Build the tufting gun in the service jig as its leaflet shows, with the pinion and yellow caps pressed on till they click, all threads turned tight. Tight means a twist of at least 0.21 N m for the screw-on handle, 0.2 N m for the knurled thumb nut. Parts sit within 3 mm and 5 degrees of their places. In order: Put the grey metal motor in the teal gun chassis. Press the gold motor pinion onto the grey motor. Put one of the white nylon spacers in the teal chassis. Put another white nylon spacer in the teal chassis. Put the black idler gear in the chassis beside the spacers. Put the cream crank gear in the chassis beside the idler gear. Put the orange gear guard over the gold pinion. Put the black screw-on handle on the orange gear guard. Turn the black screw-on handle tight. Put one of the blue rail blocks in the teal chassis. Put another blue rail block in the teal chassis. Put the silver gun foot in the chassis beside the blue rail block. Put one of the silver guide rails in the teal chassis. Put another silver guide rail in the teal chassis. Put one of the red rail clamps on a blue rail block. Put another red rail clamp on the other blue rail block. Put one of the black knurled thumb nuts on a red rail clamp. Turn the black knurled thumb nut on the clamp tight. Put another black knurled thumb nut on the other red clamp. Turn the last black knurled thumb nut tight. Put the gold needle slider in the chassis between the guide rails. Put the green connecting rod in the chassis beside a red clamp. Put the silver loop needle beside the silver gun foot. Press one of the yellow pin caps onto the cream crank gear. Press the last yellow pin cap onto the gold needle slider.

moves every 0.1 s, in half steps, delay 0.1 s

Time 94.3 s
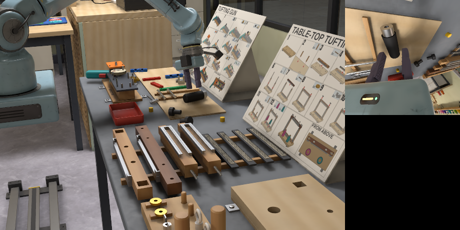C520 R521606607511595470559470425037e451510639

R492498506503426505500
R492496506503426508500
R492496506501426509500
R492498506500426507500
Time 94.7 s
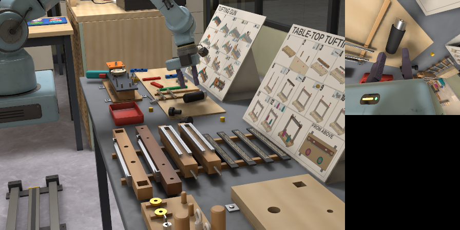C520 R520604608520596483593476471037e453497628

R492498506500426507500
R492498506497424507500
R491498504497426507500
R489498505497426507500
